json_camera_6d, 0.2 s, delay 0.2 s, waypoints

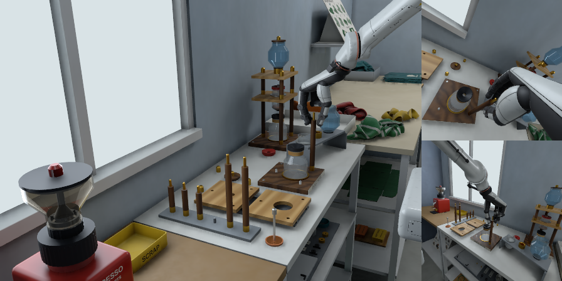R 362 -72 1391, 5 95 32, -65 -21 73, 22, tips 21 45 176, 34 88 178, 9 88 178, -14 57 94, -30 55 85. Base. Camera 593, -5 -95 -31
{"arm": {"position": [0.362, -0.072, 1.391], "rotation": [-0.760, 0.247, -0.601, -0.647, -0.211, 0.733], "gripper": 0.022, "thumb": [0.021, 0.045, 0.176], "index": [0.034, 0.088, 0.178], "middle": [0.009, 0.088, 0.178], "ring": [-0.014, 0.057, 0.094], "little": [-0.030, 0.055, 0.085]}, "base": [0.000, 0.000, 0.000]}

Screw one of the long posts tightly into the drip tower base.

{"arm": {"position": [0.362, -0.071, 1.391], "rotation": [-0.504, 0.297, -0.811, -0.862, -0.120, 0.492], "gripper": 0.023, "thumb": [0.021, 0.044, 0.176], "index": [0.034, 0.089, 0.178], "middle": [0.009, 0.088, 0.178], "ring": [-0.014, 0.057, 0.093], "little": [-0.030, 0.055, 0.085]}, "base": [0.000, 0.000, 0.000]}
